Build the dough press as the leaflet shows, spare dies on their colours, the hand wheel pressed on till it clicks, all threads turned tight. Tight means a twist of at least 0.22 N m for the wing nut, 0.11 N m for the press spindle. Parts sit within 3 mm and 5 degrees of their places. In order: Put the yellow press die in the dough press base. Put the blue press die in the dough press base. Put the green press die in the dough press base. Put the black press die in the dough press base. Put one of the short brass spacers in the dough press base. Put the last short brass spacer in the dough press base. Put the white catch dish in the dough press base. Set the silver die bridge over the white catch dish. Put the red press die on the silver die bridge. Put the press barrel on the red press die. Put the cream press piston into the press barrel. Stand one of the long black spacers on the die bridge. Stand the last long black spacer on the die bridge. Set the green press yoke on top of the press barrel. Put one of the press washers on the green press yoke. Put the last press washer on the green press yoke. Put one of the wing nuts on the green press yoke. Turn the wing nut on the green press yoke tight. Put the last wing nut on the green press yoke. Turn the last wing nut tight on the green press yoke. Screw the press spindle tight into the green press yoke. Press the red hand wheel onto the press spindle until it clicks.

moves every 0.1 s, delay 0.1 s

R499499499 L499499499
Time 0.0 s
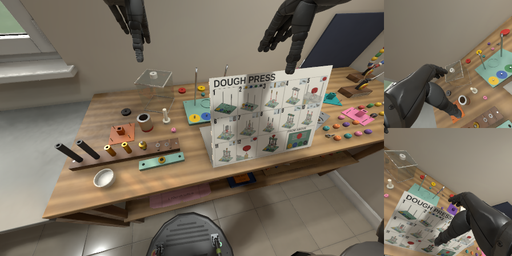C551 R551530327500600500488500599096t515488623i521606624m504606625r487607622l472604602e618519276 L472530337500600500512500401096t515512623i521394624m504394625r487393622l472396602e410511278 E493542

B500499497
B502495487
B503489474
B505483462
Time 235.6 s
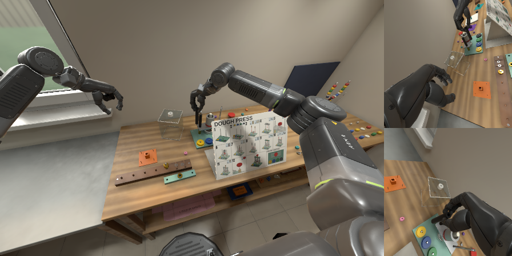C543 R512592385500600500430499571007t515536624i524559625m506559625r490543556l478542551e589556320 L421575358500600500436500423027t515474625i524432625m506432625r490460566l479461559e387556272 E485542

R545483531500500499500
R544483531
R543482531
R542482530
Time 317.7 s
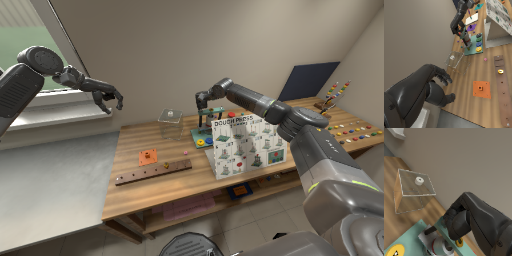C543 R514605405490598514443482580000t521544580i518546624m506544574r490540567l478539560e585565321 L422575358500600500436500423027t515474625i524432625m506432625r490460566l479461559e388556272 E485542

R521499498i499503501
R517499490i500499500
R512498486
R504492490
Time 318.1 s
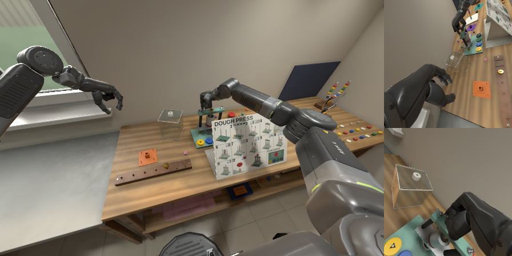C543 R520605404490598515443482580000t521544580i516553626m506544574r490540567l478539560e589565319 L422575358500600500436500423027t515474625i524432625m506432625r490460566l479461559e387556271 E485542

R498485498i500497499
R489483500i501496499
R483487498i501496499
R481495494
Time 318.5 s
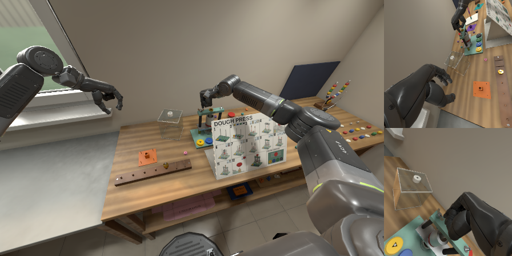C543 R518601403490598515443482580000t521544580i517548625m506544574r490540567l478539560e590564319 L421575358500600500436500423027t515474625i524432625m506432625r490460566l479461559e387556271 E485542

R481502491i500499500e492498504
R488511494i500501500
R495515500
R502512506
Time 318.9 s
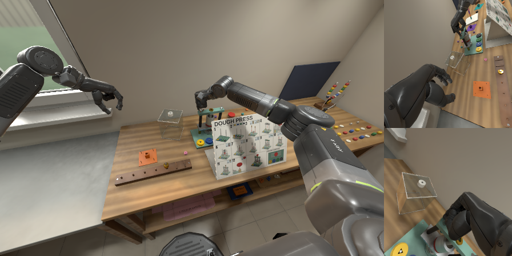C543 R512603401490598515443482580000t521544580i518546624m506544574r490540567l478539560e587563320 L422575358500600500436500423027t515474625i524432625m506432625r490460566l479461559e387556272 E485542

R505505510i499502501
R509500512i499505502
R512500511i499502501
R517499506i499504501
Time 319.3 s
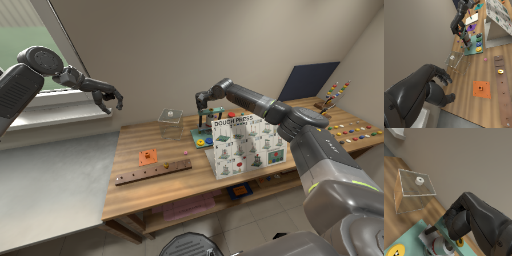C543 R514605405490598514443482580000t521544580i518546624m506544574r490540567l478539560e586565321 L422575358500600500436500423027t515474625i524432625m506432625r490460566l479461559e387556272 E485542

R519499501
R518499494i500501500
R514499489i500499500
R509499490i500497499
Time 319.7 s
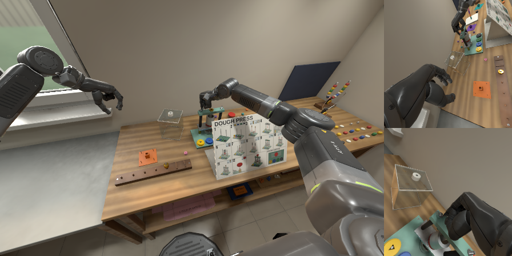C543 R519606405490598515443482580000t521544580i517552626m506544574r490540567l478539560e588565319 L422575358500600500436500423027t515474625i524432625m506432625r490460566l479461559e387556271 E485542

hold
Ri501494498
Ri501494498
hold
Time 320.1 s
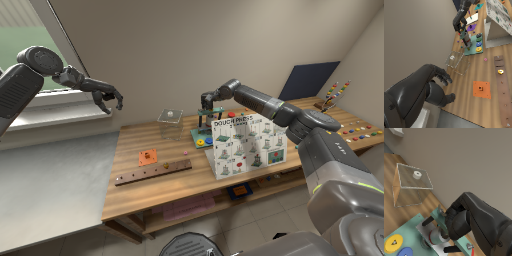C543 R521606403490598515443482580000t521544580i517552626m506544574r490540567l478539560e591566318 L421575358500600500436500423027t515474625i524432625m506432625r490460566l479461559e387556271 E485542

R498494500i501494498
R495487502
R491483501i501494498
R487485496i500499500
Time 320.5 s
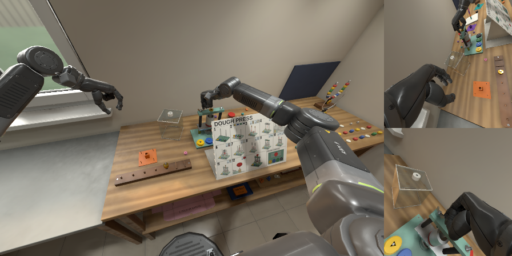C543 R519603404490598515443482581000t521544580i517548624m506544574r490540567l478539560e590565318 L422575358500600500436500423027t515474625i524432625m506432625r490460566l479461559e387556271 E485542

R486491489i500499500
R486498483i500501500
R490507485i500501500
R494515493e499503500
